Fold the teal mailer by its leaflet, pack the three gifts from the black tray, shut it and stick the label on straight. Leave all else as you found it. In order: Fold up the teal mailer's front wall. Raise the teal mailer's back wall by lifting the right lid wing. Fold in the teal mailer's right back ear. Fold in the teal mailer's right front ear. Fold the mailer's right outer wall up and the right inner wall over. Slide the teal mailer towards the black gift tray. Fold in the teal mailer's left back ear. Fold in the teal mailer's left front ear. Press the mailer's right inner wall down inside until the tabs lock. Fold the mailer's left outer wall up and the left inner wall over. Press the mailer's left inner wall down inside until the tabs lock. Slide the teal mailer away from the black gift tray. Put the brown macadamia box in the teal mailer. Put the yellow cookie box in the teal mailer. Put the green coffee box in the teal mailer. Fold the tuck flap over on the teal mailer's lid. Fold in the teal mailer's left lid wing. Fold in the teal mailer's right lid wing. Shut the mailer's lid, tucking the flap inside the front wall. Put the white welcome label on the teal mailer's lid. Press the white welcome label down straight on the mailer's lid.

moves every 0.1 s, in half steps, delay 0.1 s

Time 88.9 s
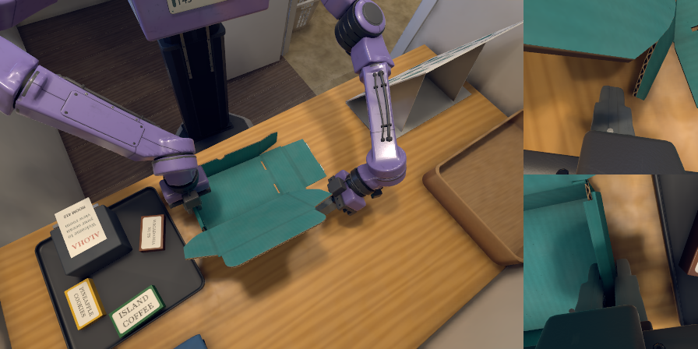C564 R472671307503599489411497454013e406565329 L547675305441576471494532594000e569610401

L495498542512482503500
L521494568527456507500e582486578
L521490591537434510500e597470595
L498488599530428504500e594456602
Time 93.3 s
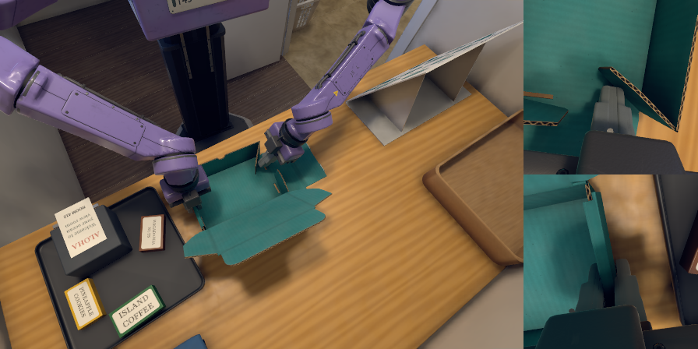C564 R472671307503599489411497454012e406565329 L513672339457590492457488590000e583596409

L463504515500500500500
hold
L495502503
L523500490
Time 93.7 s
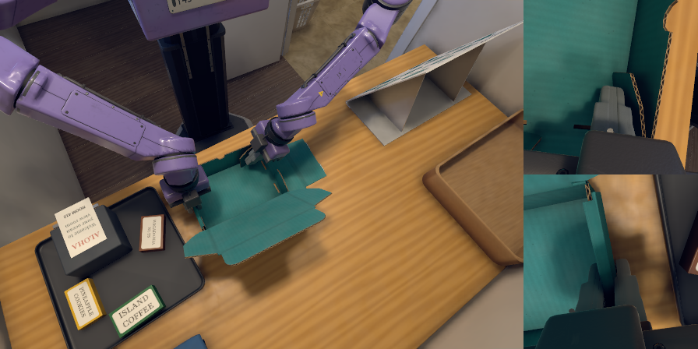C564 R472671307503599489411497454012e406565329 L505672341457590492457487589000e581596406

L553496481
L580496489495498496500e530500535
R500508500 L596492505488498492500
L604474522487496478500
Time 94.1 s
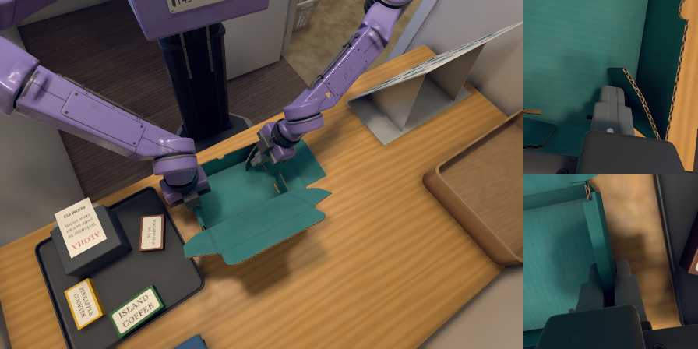C564 R472671307503599489411497454012e406565329 L512671339457590492457487589000e582595408

L599448523493498465540
L562422500504498455540e503416490
L520412472515500452540e458414441
L482432454520500458540e428432412
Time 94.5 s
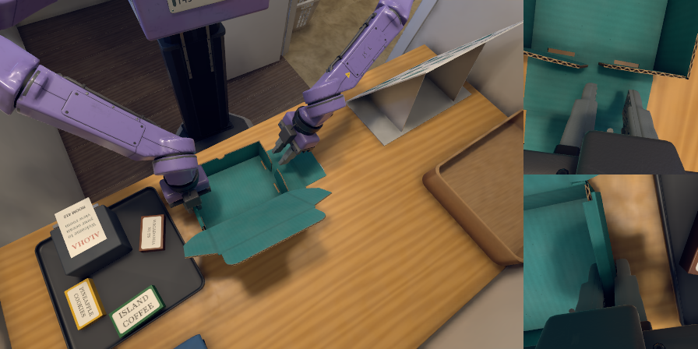C564 R472671307503599489411497454012e406565329 L527665342471595487455499589040e589587415

L466460451518500463540e417454409
L470486467513500476514
hold
hold
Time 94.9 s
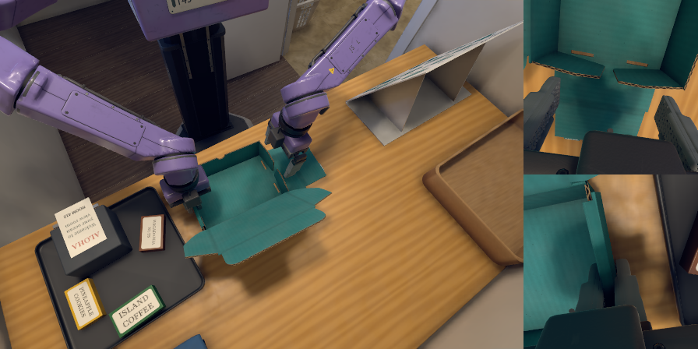C564 R472671307503599489411497454012e406565329 L524656335492600496454500589094e577579402

hold
hold
L501506498
L500514500
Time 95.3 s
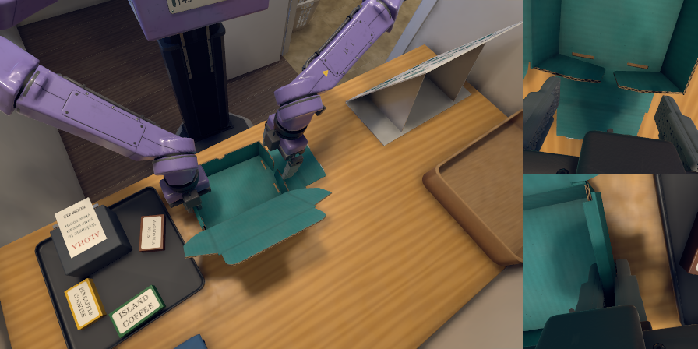C564 R472671307503599489411497454012e406565329 L523656335494600497454500589094e576578401

L499524502
L499530502
L501532502
L502530501
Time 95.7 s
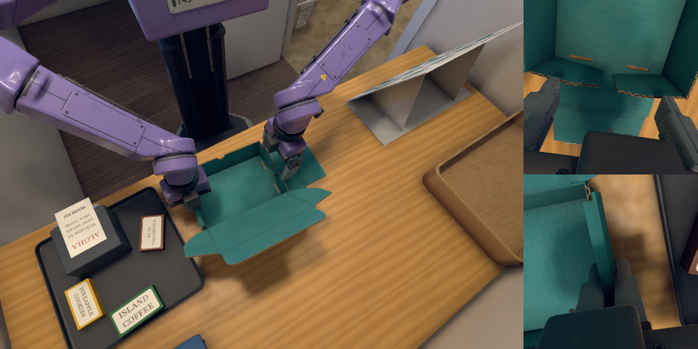C564 R472671307503599489411497454012e406565329 L523660335494600497454500589094e576580400

L502526501
L501520498
L500520500
R500508500499500502510 L500522500501500498489
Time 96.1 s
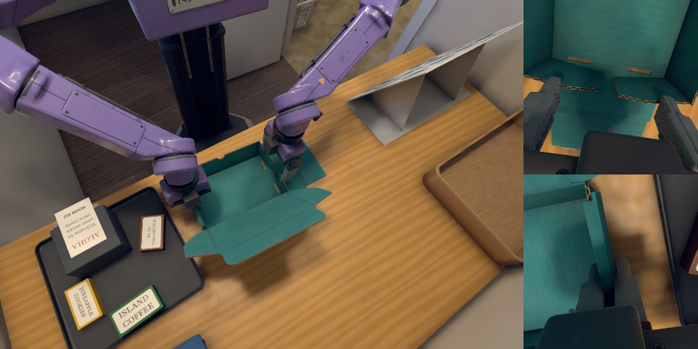C564 R472671307503599489411497454012e406565329 L523662335493600496454500589093e576581400

R501506496501500498507 L502524501
R504506493498500493500e485510500 L502526501501500498487
R506504487487500488500e477508502 L502524501
R506506485476498483500e476504504
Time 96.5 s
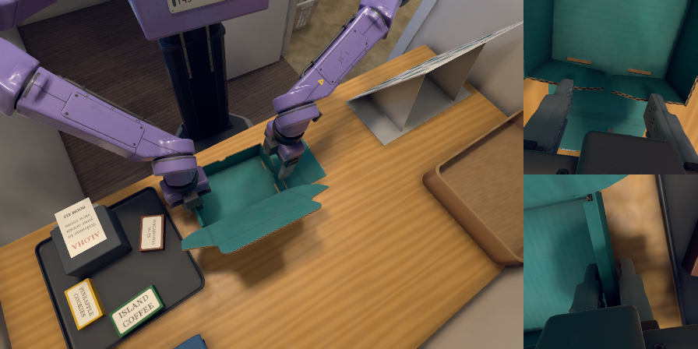C564 R472672307504599489411499454020e406566329 L523663335494600496454500589071e575581400

R506508487471498484500e478500504
R506506487471498484500
R505504489475500487500
R505504489475500487500
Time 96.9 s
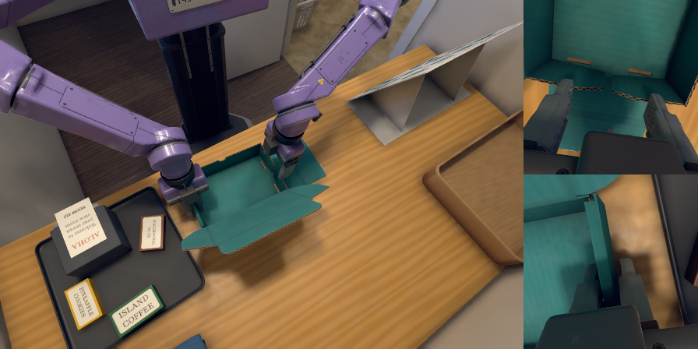C564 R473673305513596474411500454020e402567330 L523663335493600496454501589071e575581400

R505506489469500485500
R506506487463500482500
R506504485460500479500
R508502486462500479500
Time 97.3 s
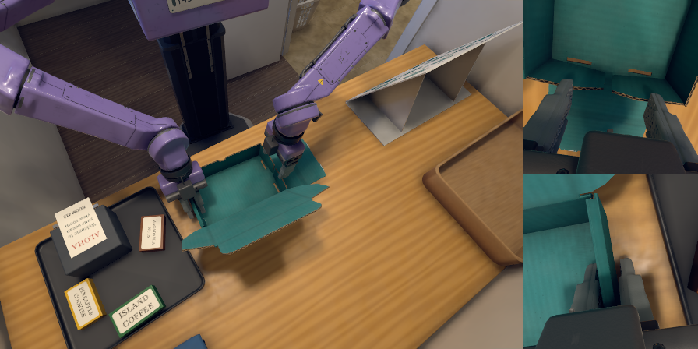C564 R474673304521588457411499454020e399569330 L523663335493600496454501589071e575581400

R505500489473500484500
hold
R502500494
hold
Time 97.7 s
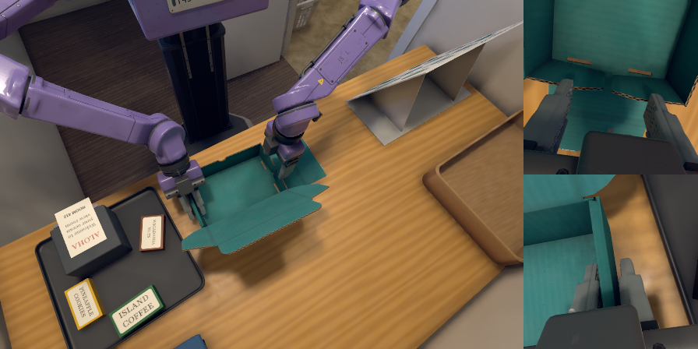C564 R474673303528579445411500454020e395575330 L523663335494600496454501589071e575581400

hold
R501502496500500500487
hold
hold
hold
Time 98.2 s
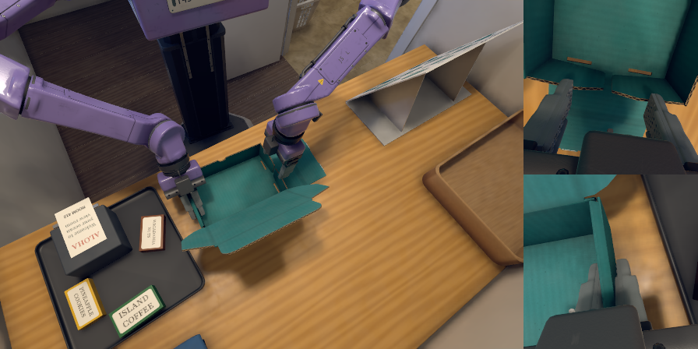C564 R474673303529579445411500454013e395576330 L523663335493600496454501589071e575581400

L502520501
hold
hold
hold
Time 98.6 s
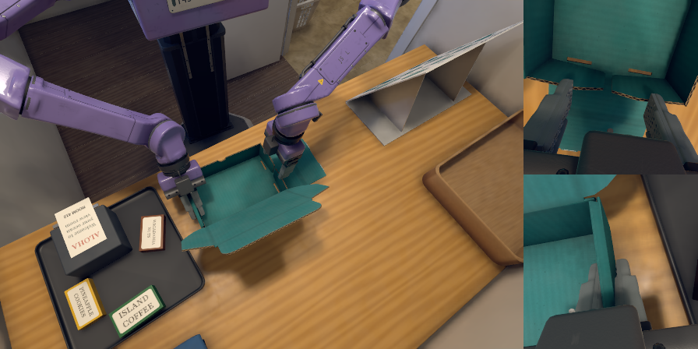C564 R474673303528579445411500454012e395576330 L523663335493600496454501589071e575581400

hold
R501504496500500500508
R501508496
R501518496
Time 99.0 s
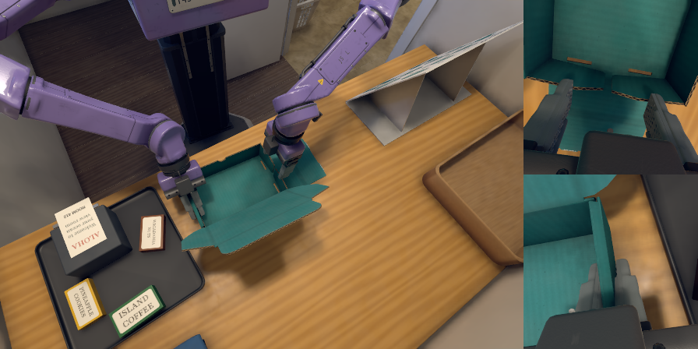C564 R474673303528579445411500454012e395576330 L523663335493600496454501589071e576581400

R501528496
R501536496
R501540498502500501508
R501540496
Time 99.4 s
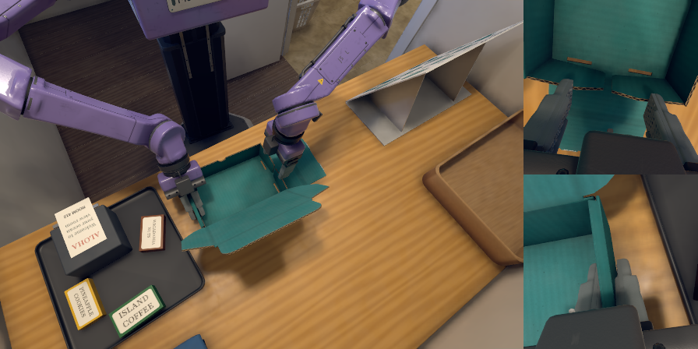C564 R474674303528578445411500454014e396576330 L523663335493600496454501589071e575581400

R502536494 L500520500502500499500
R502534494
hold
hold
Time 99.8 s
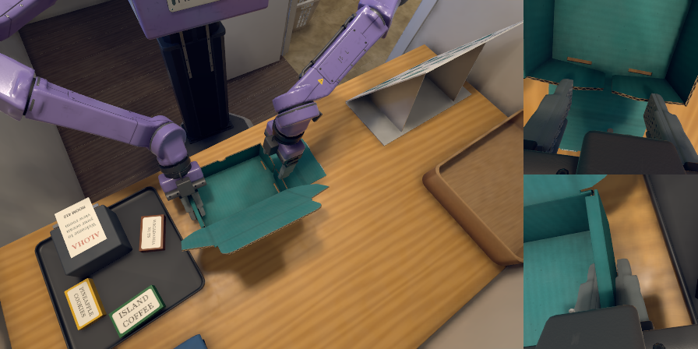C564 R474675303527580447411500454014e397576330 L523663335493600496454501589071e575581400

hold
hold
R502520492494498498510
R504512495496498499506
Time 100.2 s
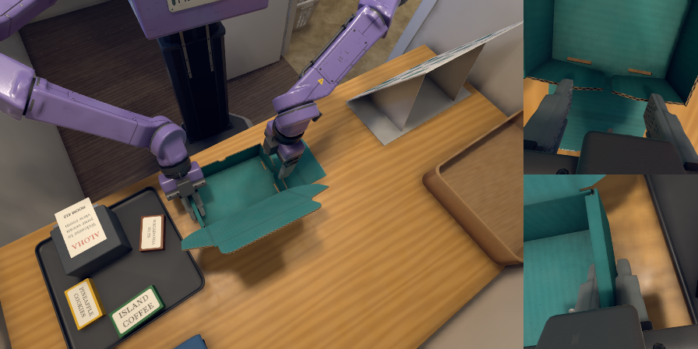C564 R474675303527581447411500454014e397576330 L523663335493600496454501589071e575581400

R503502497505498504500
R500496500516500509500
R499492502527500516500 L502520501
R498492506536500520500
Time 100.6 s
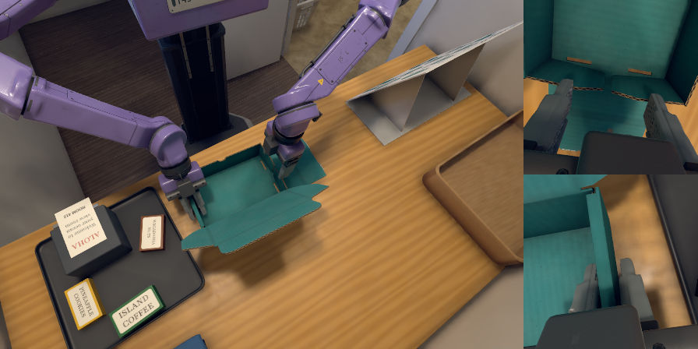C564 R474675304526583451411500453020e398574330 L523663335494600496454500589071e575581400

R495494509538500521500
R495498509540502519500
R495500509540502521500e534478499
R495500509542502522500
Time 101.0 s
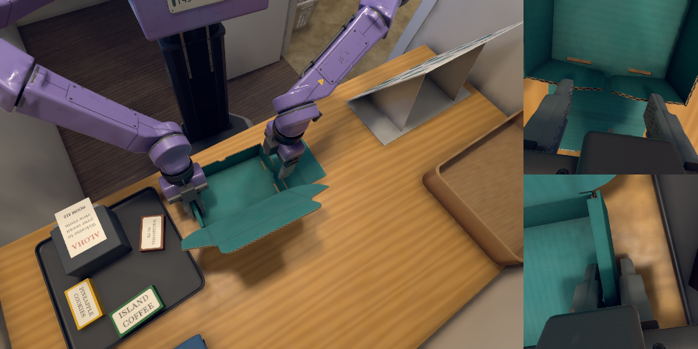C564 R473674305516594469411499454020e404566330 L523663335493600496454500589071e575581400

R497502512544500522500
R496500514544500520508
R499478510533500515500
R500452506519498507517 L502516501
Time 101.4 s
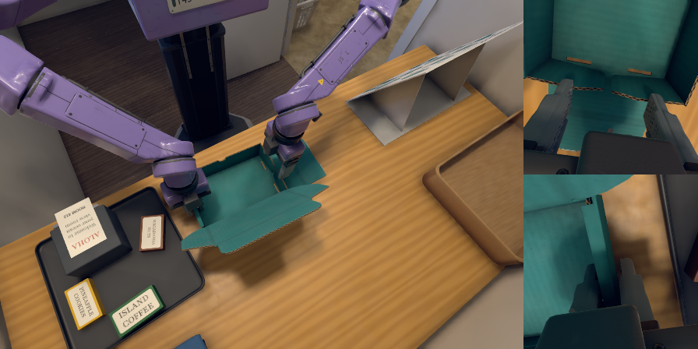C564 R472674307504600491411499454028e408566329 L523663335493600496454500589071e575581400

R505420504508484500500e472470513 L502494501
R509408506504466495500e456470517 L505472504502494501500
R515420512501442490500e451486514 L524462517503470505500e528476528
R519444520500424485500 L546462535501442511500e552474553
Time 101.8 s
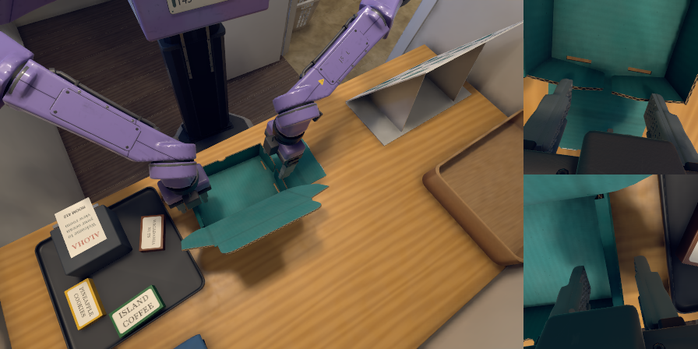C564 R473664308501600500415501448045e406562330 L523662335494600497454500589072e576580400

R524470525501412482500 L566482553503420513500e564476571
R526486526501408482515 L577504558505408514460e564484577
R529496524499406481500 L581522553507402512460e555492573
R531504523497406481500 L581532545509402506460e541492561
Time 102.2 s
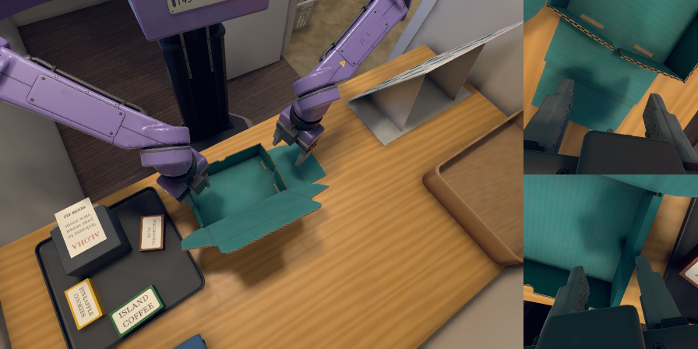C564 R476656312510599503447508416060e399564331 L532658342489599494425495565055e585576410

R533512523493406479500 L581542539510402501468e529498545
R537520525491406479500 L580550532512402495500
R541532524489406478500 L579556528513402491500
R542548522489410478500 L579560523516404488500
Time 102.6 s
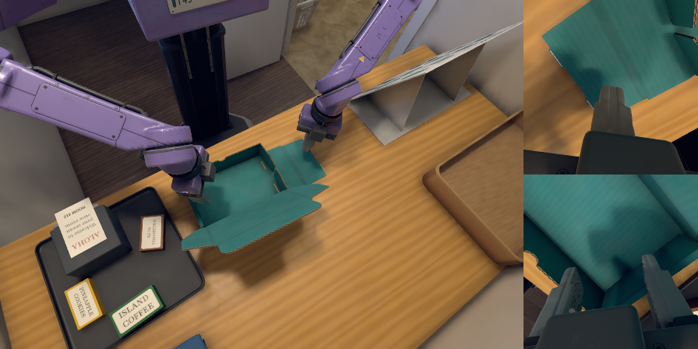C564 R481657315518598508497508400060e397570330 L545664349490599493402491515000e590576419

R535580518490428483500e525560486 L568552518514418487500e496502493
R524606513493448488500e526570486 L552540514511436491500
R512604508496470493500e528562489 L533524509506460493500
R505582505
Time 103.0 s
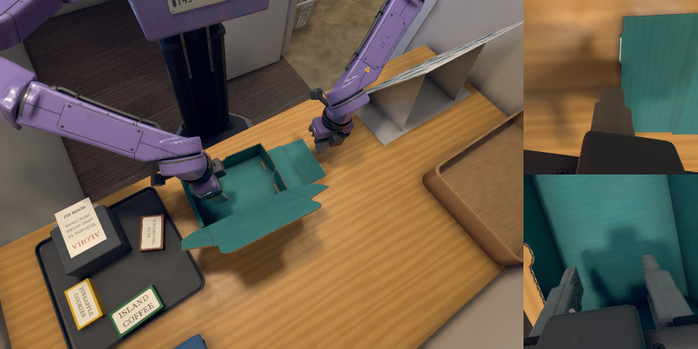C564 R487668318523596512540502409060e401578328 L557672352499600498406498467000e590575418

R501552502
R499532502
R500522500
L501502498502500501500
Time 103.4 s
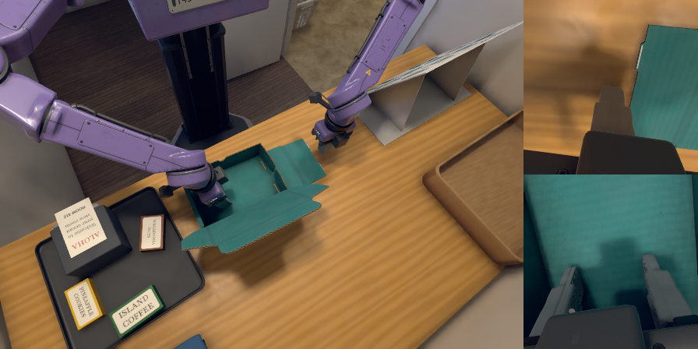C564 R488677319524596512546500411060e404583327 L559674353500600499409500459000e590576418

hold
hold
hold
hold
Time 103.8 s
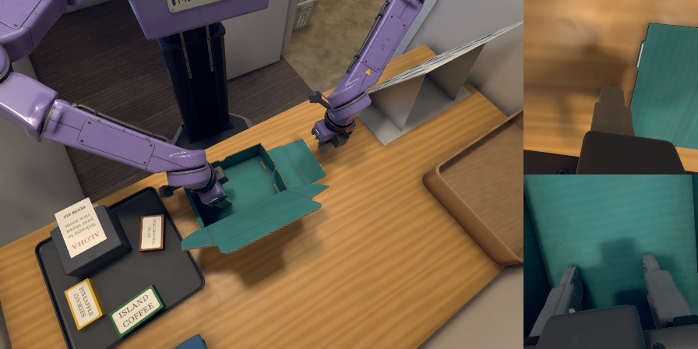C564 R488677319524596512546500411060e404583327 L559674353500600500409500459000e590576418

L501502496
L502504494
hold
L502504494
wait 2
Le505512505
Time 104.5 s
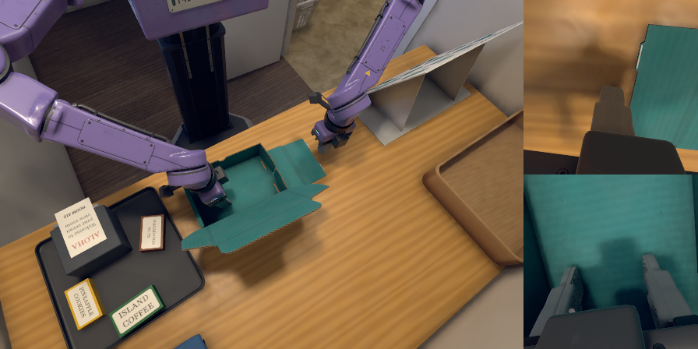C564 R488677319524596512546500411060e404583327 L559674353500600500409500459000e590576417

Le511532513
Le517546523
hold
Re502510499 Le514558526
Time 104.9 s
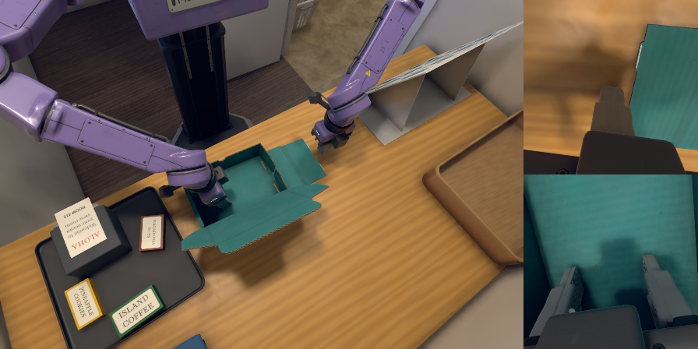C564 R488677319524596512546500411060e404583327 L558674353500600500409500459000e591580419

hold
L503502497
hold
hold
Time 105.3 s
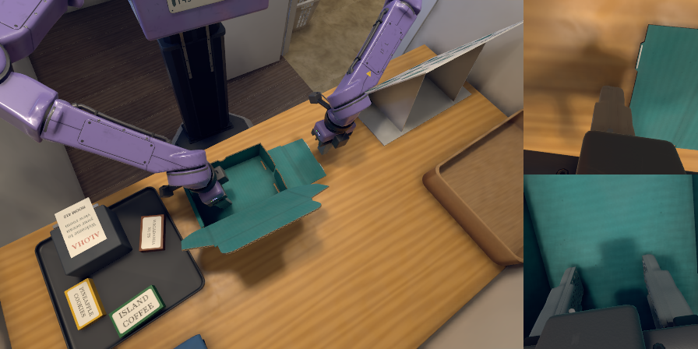C564 R488677319524596512546500411060e404583327 L559674353500600500409500459000e593587422

hold
L499516496e499514502
L497528495
L495534495
L496528493
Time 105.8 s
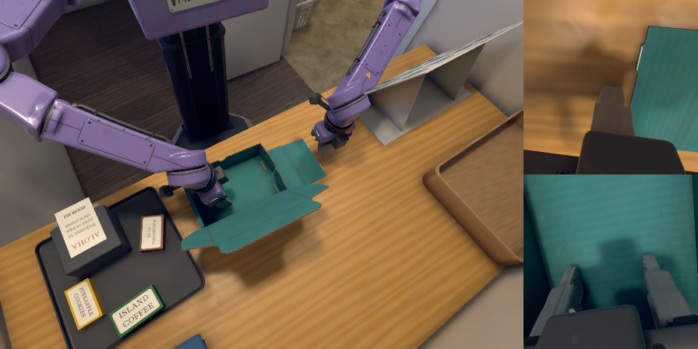C564 R488677319524596512546500411060e404583327 L558675353500600500409500459000e593588422

L494518492
L492510492
L490506491
L490504491
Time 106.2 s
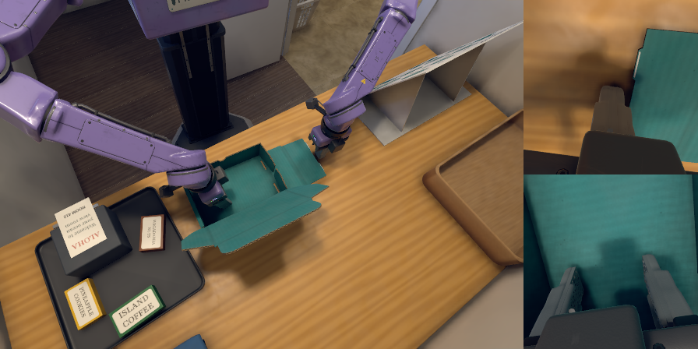C564 R488677319524596512546500411060e404583327 L557679352500600500409500459000e592590420

L492502492
L494500492
L495498495499500502500
L499494496497500503500
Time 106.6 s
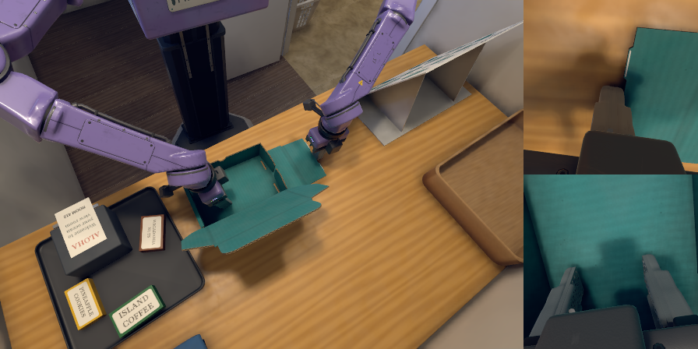C564 R488677319524596512546500411060e404583327 L556679351500600500409500459000e591590419

L499490496490500506500
L499484496483498508500
L499480496472496511500
L497474495463494515500
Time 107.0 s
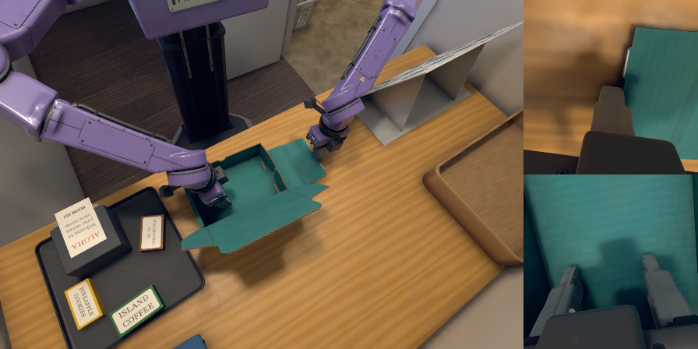C564 R488677319524596512546500411060e404583327 L555677351498600496409496459000e592590422

L495472495458492518500e533508586
L491470494457490521500e529514591
L490472491459490528500
L489470489464490534500
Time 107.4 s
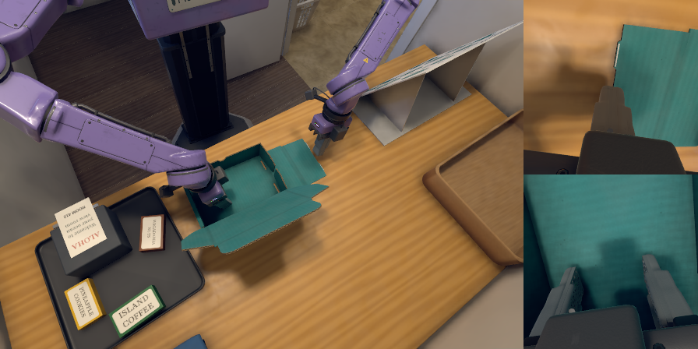C564 R488677319524596512546500411060e404583327 L554673350490596474412479458000e597590434

L485470488469492539500
L481468487474494543500
L475468485477498546500
L470466481481502547500
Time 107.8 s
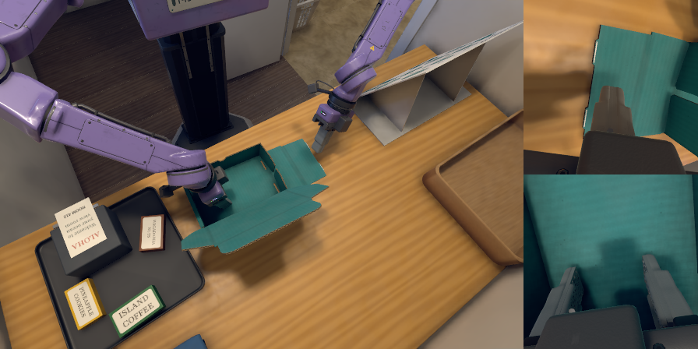C564 R488677319524596512546500411060e404583327 L552667349473585456421454460000e600592445

L463464475487508548500
L455460469491512547500
L443458464496516545500e492532475
L434460461499518541500e488536459
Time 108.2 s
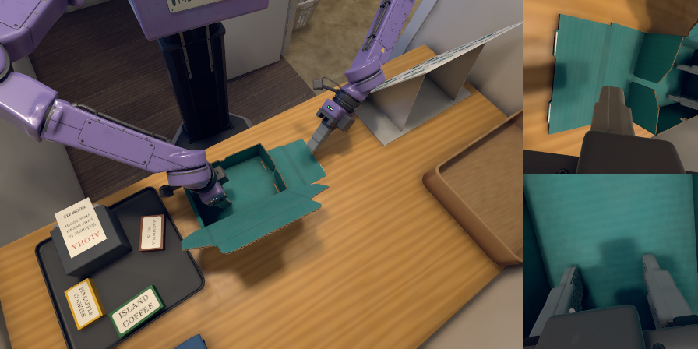C564 R488677319524596512546500411060e404583327 L546661346451571450435432467000e600594448

L424466459503520534500e485536448
L421476456505520526500
L421488456505518518500
L427500457506514510500
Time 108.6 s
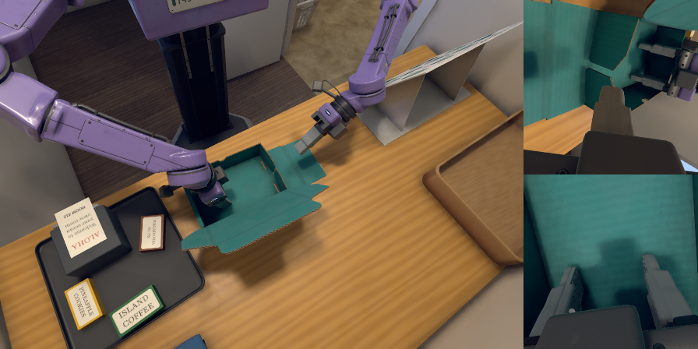C564 R488677319524596512546500411060e404583327 L535655340433560457447420472000e598599441

L444514468506508500500
L463526475506504491540
L474530482506500491540
L478532484504500495540
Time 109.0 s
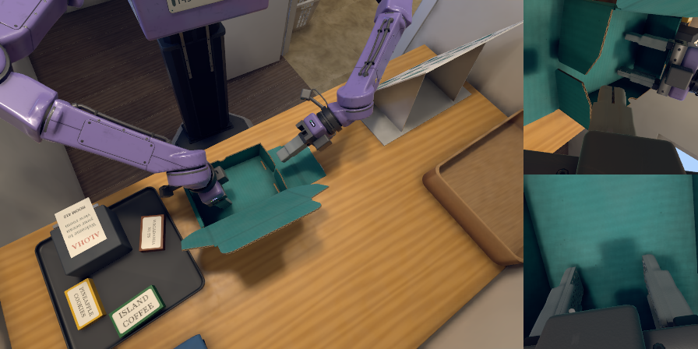C564 R488677319524596512546500411060e404583327 L524656335429559463447420473016e594601430

L478528484504500495524
L478528484505500491517
L478526484510500480500e483482456
L481526487516500471495
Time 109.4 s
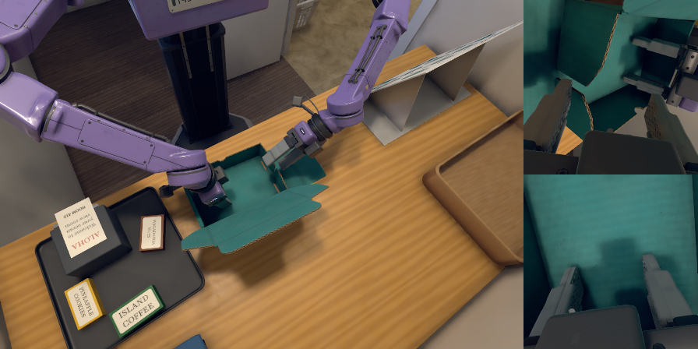C564 R488677319524596512546500411060e404583327 L520661333431563464444422471073e592601425

L484526489520500464500
L492526492522498458497
L498524493522498458500
L502522494522500458496
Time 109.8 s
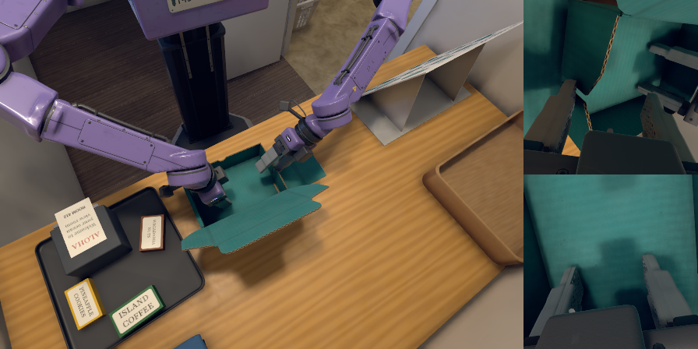C564 R488677319524596512546500411060e404583327 L517664332443577471431436465065e588594416

L505520495522500456500
L505520497522500456497e446454438
L505516495517498459500
L505514495511498466500
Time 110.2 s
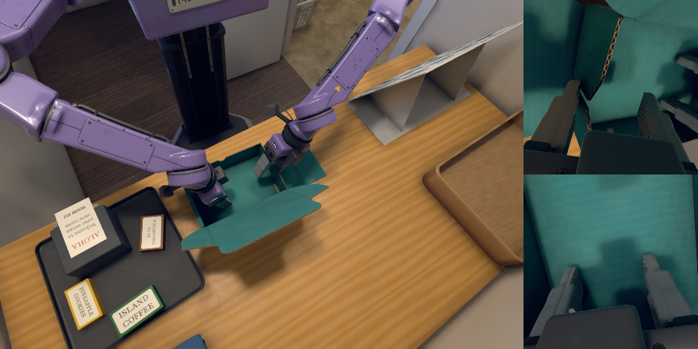C564 R488677319524596512546500411060e404583327 L517668331464591481419459458058e581585405

L505510495508498471500
L507510496505498472494
L505510495503498472500
L505510495500498471497
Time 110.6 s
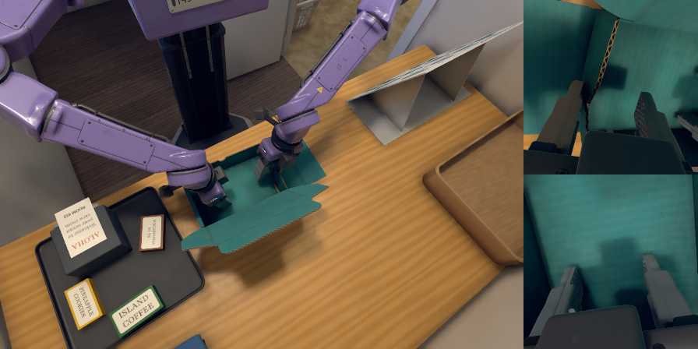C564 R488677319524596512546500411060e404583327 L518669331481597486413477455052e574580399

L506508493497498472500
L508508494497498472494e463478477
L510508492492498467500e460476479
L514510493486498461497e454474477
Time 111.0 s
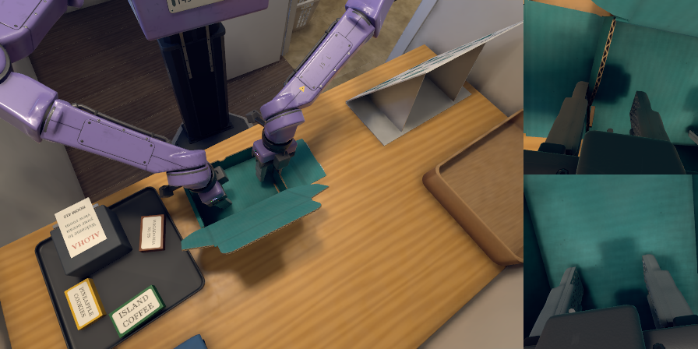C564 R488677319524596512546500411060e404583327 L519670331497599485411491454043e568575395

L517510490476500460500
L517510490469502462496
L518508488463502467500
L515506490462504471497e462476488
